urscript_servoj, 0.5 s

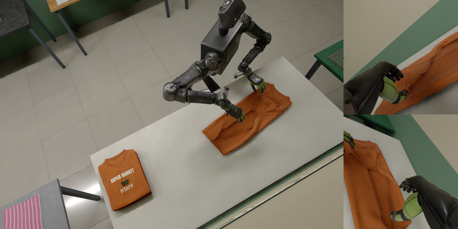R joints 64 112 -72 140 79 -45 21, 307 -359 198, -2 -1 -100, 97 25 -2, 70, tips 15 4 125, 21 90 125, 4 89 126, -12 90 121, -28 91 108. L joints 39 32 -102 123 -43 -76 93, 360 -8 50, 56 -25 -79, -74 28 -61, 36, tips 15 -21 124, 21 -73 125, 4 -72 125, -12 -73 121, -27 -75 109. Torso joints 444. Base. Camera 423 -1014 1479, -33 32 -89, 83 54 -12
servoj([1.1241, 1.9528, -1.2588, 2.4439, 1.3751, -0.7802, 0.3641]) # right
rq_move(68) # right
set_thumb([0.015, 0.004, 0.125]) # right
set_index([0.021, 0.090, 0.125]) # right
set_middle([0.004, 0.089, 0.126]) # right
set_ring([-0.012, 0.090, 0.121]) # right
set_little([-0.028, 0.091, 0.108]) # right
servoj([0.6758, 0.5649, -1.7735, 2.1544, -0.7563, -1.3212, 1.6206]) # left
rq_move(159) # left
set_thumb([0.015, -0.021, 0.124]) # left
set_index([0.021, -0.073, 0.125]) # left
set_middle([0.004, -0.072, 0.125]) # left
set_ring([-0.012, -0.073, 0.121]) # left
set_little([-0.027, -0.075, 0.109]) # left
set_torso([0.444])
set_base([0.000, 0.000, 0.0000])

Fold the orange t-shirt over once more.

servoj([1.1250, 1.9534, -1.2570, 2.4433, 1.3788, -0.7816, 0.3619]) # right
rq_move(69) # right
set_thumb([0.015, 0.004, 0.124]) # right
set_index([0.021, 0.090, 0.126]) # right
set_middle([0.004, 0.089, 0.125]) # right
set_little([-0.028, 0.091, 0.109]) # right
servoj([0.6924, 0.5753, -1.7188, 2.3193, -0.5807, -1.4969, 1.5077]) # left
rq_move(160) # left
set_base([0.000, 0.000, -0.0002])
